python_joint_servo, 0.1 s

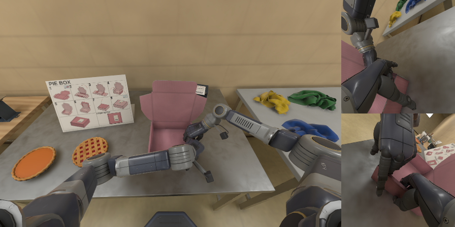R joints 42 72 -97 74 112 -65 -77, 478 -120 21, 0 2 -100, -15 99 2, 13, tips 16 37 122, 22 65 126, 5 64 124, -12 63 121, -27 63 109. L joints 8 45 -83 103 15 -78 41, 385 -111 48, 13 3 -99, -72 69 -7, 76, tips 28 17 121, 23 -111 122, 6 -38 75, -9 -33 67, -20 -34 61. Torso joints 549. Base. Head 0 45. Camera 109 1 613, 71 0 -71, 0 -100 0
right.servo_j([0.735, 1.252, -1.691, 1.285, 1.957, -1.142, -1.339])
right.gripper.move(0.013)
right.move_thumb(0.016, 0.037, 0.122)
right.move_index(0.022, 0.065, 0.126)
right.move_middle(0.005, 0.064, 0.124)
right.move_ring(-0.012, 0.063, 0.121)
right.move_little(-0.027, 0.063, 0.109)
left.servo_j([0.134, 0.793, -1.442, 1.804, 0.264, -1.358, 0.712])
left.gripper.move(0.076)
left.move_thumb(0.028, 0.017, 0.121)
left.move_index(0.023, -0.111, 0.122)
left.move_middle(0.006, -0.038, 0.075)
left.move_ring(-0.009, -0.033, 0.067)
left.move_little(-0.020, -0.034, 0.061)
torso.move(0.549)
base.move(0.000, 0.000, 0.000)
head.move(0.000, 0.785)

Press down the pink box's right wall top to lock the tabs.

right.servo_j([0.731, 1.254, -1.687, 1.275, 1.962, -1.148, -1.343])
right.gripper.move(0.026)
right.move_thumb(0.015, 0.026, 0.124)
right.move_index(0.021, 0.068, 0.126)
right.move_middle(0.005, 0.066, 0.124)
right.move_ring(-0.012, 0.067, 0.122)
right.move_little(-0.028, 0.069, 0.109)
left.servo_j([0.126, 0.786, -1.446, 1.746, 0.307, -1.351, 0.695])
left.gripper.move(0.074)
left.move_thumb(0.029, 0.016, 0.121)
left.move_middle(0.009, -0.034, 0.079)
left.move_little(-0.018, -0.034, 0.062)
torso.move(0.548)
